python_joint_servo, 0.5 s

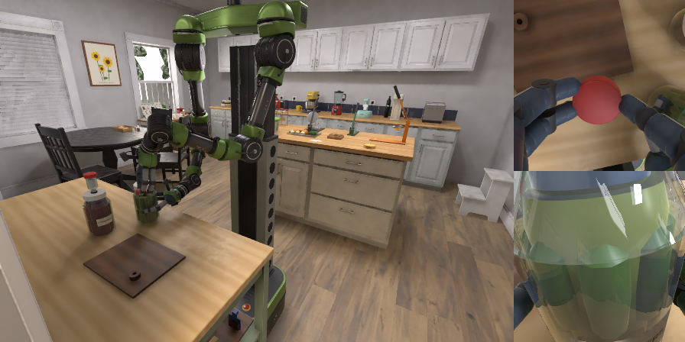R joints -30 -23 82 -139 -29 -118, 450 -184 929, 86 -48 -17, -49 -87 0, 81, tips 0 -46 145, 12 50 146, -12 52 146. L joints -22 14 101 39 -95 99, 538 -38 1076, 26 -8 -96, -31 -95 0, 31, tips 0 24 144, 12 -24 146, -12 -25 146. Torso joints 793. Base. Camera 998 704 1438, -80 -49 -35, -52 85 1
right.servo_j([-0.528, -0.400, 1.435, -2.427, -0.513, -2.062])
right.gripper.move(0.081)
right.move_thumb(0.000, -0.046, 0.145)
right.move_index(0.012, 0.050, 0.146)
right.move_middle(-0.012, 0.052, 0.146)
left.servo_j([-0.388, 0.247, 1.764, 0.679, -1.654, 1.729])
left.gripper.move(0.031)
left.move_thumb(0.000, 0.024, 0.144)
left.move_index(0.012, -0.024, 0.146)
left.move_middle(-0.012, -0.025, 0.146)
torso.move(0.793)
base.move(0.000, 0.000, 0.000)

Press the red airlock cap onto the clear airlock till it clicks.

right.servo_j([-0.531, -0.400, 1.435, -2.421, -0.516, -2.067])
right.gripper.move(0.066)
right.move_thumb(0.000, -0.013, 0.139)
right.move_index(0.012, 0.025, 0.144)
right.move_middle(-0.012, 0.024, 0.143)
left.servo_j([-0.604, 0.355, 1.848, 0.645, -1.779, 2.013])
left.gripper.move(0.017)
left.move_thumb(0.000, -0.003, 0.132)
left.move_index(0.012, 0.001, 0.137)
left.move_middle(-0.012, 0.000, 0.137)
